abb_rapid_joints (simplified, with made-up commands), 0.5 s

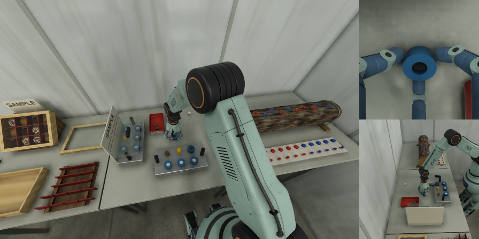R joints -12 39 98 -2 36 -26, 491 109 837, -1 0 -100, 77 64 0, 43, tips 0 -30 146, 26 15 146, -25 14 147. Torso joints 272. Base. Camera 48 190 1519, 63 -17 -75, -25 -97 0
MoveAbsJ [-11.8,38.7,97.8,-2.2,36.0,-26.4], v10, fine, tool0;
g_MoveTo 43.4;
Set_thumb [0.0,-29.7,146.5];
Set_index [26.3,15.4,146.1];
Set_middle [-25.3,14.1,146.6];
Set_torso [272.4];
Set_base [0.0,0.0,0.0];

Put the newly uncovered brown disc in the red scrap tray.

MoveAbsJ [-12.0,35.8,98.5,-2.2,38.1,-25.7], v40, fine, tool0;
g_MoveTo 47.4;
Set_thumb [0.0,-31.7,146.5];
Set_index [27.5,16.0,146.1];
Set_middle [-28.0,15.5,146.2];
Set_base [-0.1,0.1,0.0];
